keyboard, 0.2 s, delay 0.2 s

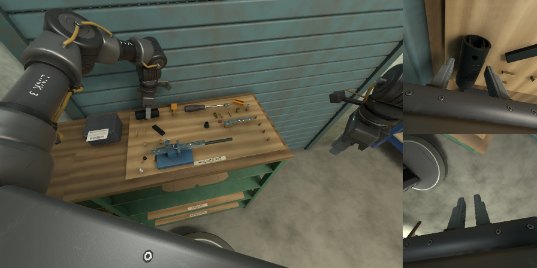R 392 400 261, 0 100 0, 63 0 78, 17. L -250 542 558, -25 97 -6, 21 0 -98, 57. Base. Head 14 52. Camera 592, 0 79 61, 100 0 0

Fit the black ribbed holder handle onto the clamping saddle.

R> x1 L> f2
